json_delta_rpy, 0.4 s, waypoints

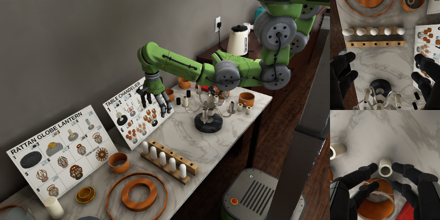R 481 -158 75, 0 0 -100, 94 35 0, 22, tips 18 -19 147, 18 19 147, -18 19 147, -18 -19 147. L 442 449 327, 0 0 -100, 100 -5 0, 100, tips 18 58 147, 18 -58 147, -18 -58 147, -18 58 147. Base. Camera -178 1033 923, 56 -58 -58, -75 -65 -8

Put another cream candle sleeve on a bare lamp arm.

{"right": {"position": {"x": 2.1, "y": -0.1, "z": -37.9}, "rotation": {"roll": 0.0, "pitch": -0.4, "yaw": 0.0}, "grip": 0.17, "index": {"index_x": 0.0, "index_y": 0.1, "index_z": 0.0}, "middle": {"middle_x": 0.0, "middle_y": 0.1, "middle_z": 0.0}}, "left": {"position": {"x": 0.1, "y": 0.0, "z": -0.1}, "rotation": {"roll": -0.1, "pitch": 0.1, "yaw": 0.0}, "thumb": {"thumb_x": 0.0, "thumb_y": 0.2, "thumb_z": 0.0}, "index": {"index_x": 0.0, "index_y": 0.4, "index_z": -0.2}, "middle": {"middle_x": 0.0, "middle_y": 0.2, "middle_z": -0.2}, "ring": {"ring_x": 0.0, "ring_y": -0.3, "ring_z": -0.2}}, "base": {"forward": 0.1, "left": 0.0, "turn_left": 0.0}}
